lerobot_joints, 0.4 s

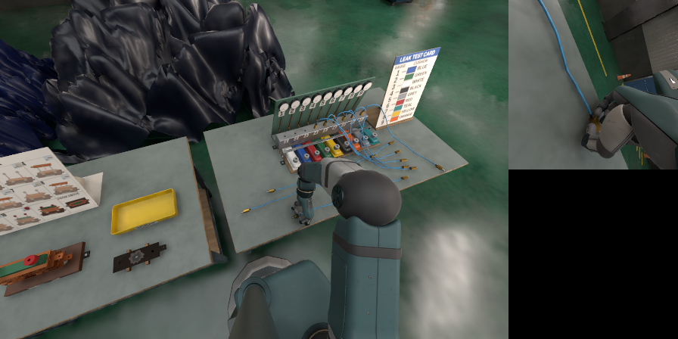R joints -66 53 96 70 141, 208 359 796, -40 3 -92, 11 -99 -8, 5, tips 17 34 105, 18 63 103, 6 44 74. Torso joints 631. Base. Head 70 60. Camera -38 233 1566, 17 47 -86, 94 -34 0
{"j1.pos": -66.3, "j2.pos": 53.5, "j3.pos": 95.7, "j4.pos": 69.7, "j5.pos": 141.5, "grip.pos": 5, "thumb_x.pos": 16.9, "thumb_y.pos": 33.6, "thumb_z.pos": 105.3, "index_x.pos": 18.3, "index_y.pos": 63.2, "index_z.pos": 103.4, "middle_x.pos": 6.2, "middle_y.pos": 43.9, "middle_z.pos": 73.8, "t1.pos": 631.0, "forward.pos": 0.0, "left.pos": 0.0, "turn_left.pos": 0.0, "pan.pos": 70.3, "tilt.pos": 60.0}

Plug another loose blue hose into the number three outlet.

{"j1.pos": -65.8, "j2.pos": 54.7, "j3.pos": 95.3, "j4.pos": 68.5, "j5.pos": 140.5, "grip.pos": 0, "thumb_x.pos": 19.7, "thumb_y.pos": 49.3, "thumb_z.pos": 96.3, "index_x.pos": 20.4, "index_y.pos": 50.1, "index_z.pos": 99.4, "middle_x.pos": 6.1, "middle_y.pos": 43.9, "middle_z.pos": 71.3, "t1.pos": 629.4, "forward.pos": 0.0, "left.pos": 0.0, "turn_left.pos": 0.0, "pan.pos": 70.2, "tilt.pos": 59.9}
